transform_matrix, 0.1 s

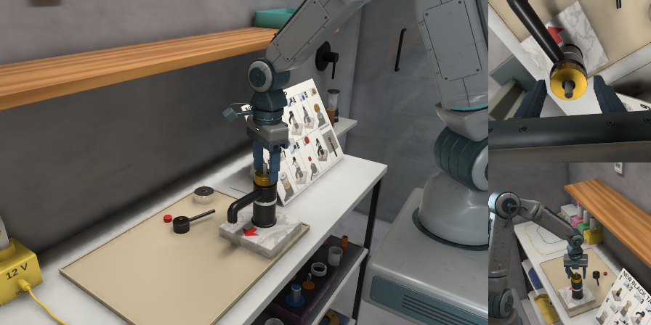R 456 98 978, 0 0 -100, 87 -49 0, 63. Base. Camera 37 789 1378, 52 -74 -43, -82 -57 0
matrix: 0.493 0.870 0.000 0.456 0.870 -0.493 0.001 0.098 0.001 0.000 -1.000 0.978; gripper: 0.063
base: 0.000 0.000 0.000

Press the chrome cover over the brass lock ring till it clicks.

matrix: 0.492 0.870 0.000 0.460 0.870 -0.492 0.001 0.098 0.001 -0.001 -1.000 1.009
